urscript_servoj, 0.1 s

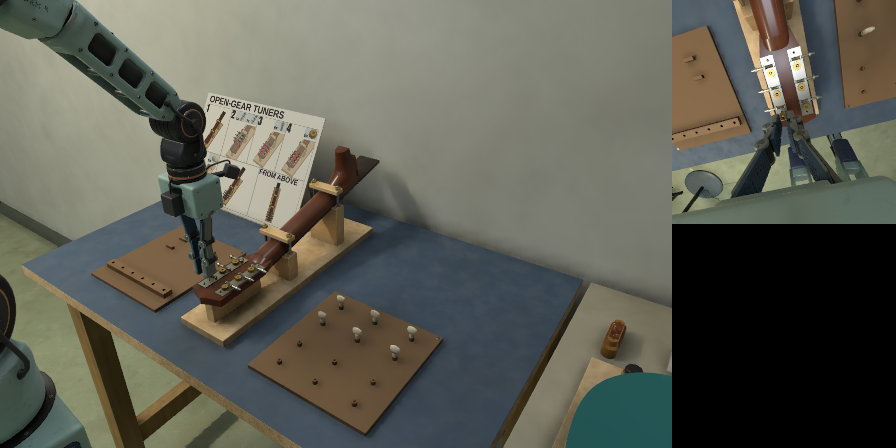R joints -38 23 -22 117 12 42 3, 430 139 121, 1 0 -100, 10 -99 0, 11. Torso joints 405. Base. Camera -5 -602 672, 64 59 -50, 67 -74 -2
servoj([-0.6697, 0.4045, -0.3880, 2.0442, 0.2175, 0.7246, 0.0455])
rq_move(235)
set_torso([0.405])
set_base([0.000, 0.000, 0.0000])

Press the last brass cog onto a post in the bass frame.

servoj([-0.6657, 0.4068, -0.3833, 2.0483, 0.2282, 0.7163, 0.0370])
rq_move(255)
set_base([0.000, 0.000, -0.0001])
